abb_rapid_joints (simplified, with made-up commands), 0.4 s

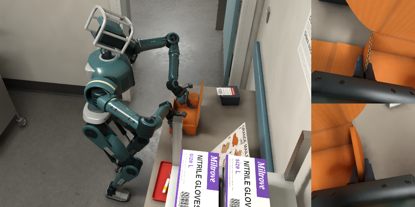R joints 84 31 -112 112 -139 69 -85, 474 -93 36, 52 2 -85, 4 -100 1, 8. L joints 91 33 -126 113 -149 62 -72, 495 139 29, 62 0 -78, 2 -100 1, 2. Torso joints 367. Base. Camera 606 -1357 1410, -17 72 -67, 98 20 -3
T_ROB_R: MoveAbsJ [84.3,30.8,-112.4,112.3,-138.8,68.7,-84.7], v10, fine, tool0;
T_ROB_R: g_MoveTo 8.3;
T_ROB_L: MoveAbsJ [91.4,33.3,-125.6,113.1,-148.6,61.7,-71.9], v10, fine, tool0;
T_ROB_L: g_MoveTo 2.2;
Set_torso [366.6];
Set_base [0.0,0.0,0.0];

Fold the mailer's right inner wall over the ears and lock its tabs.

T_ROB_R: MoveAbsJ [81.9,30.0,-113.5,110.6,-142.2,67.6,-83.3], v40, fine, tool0;
T_ROB_R: g_MoveTo 7.7;
T_ROB_L: MoveAbsJ [91.5,33.2,-125.6,112.8,-147.7,61.2,-72.4], v10, fine, tool0;
T_ROB_L: g_MoveTo 0.0;
Set_base [0.0,-0.1,0.0];
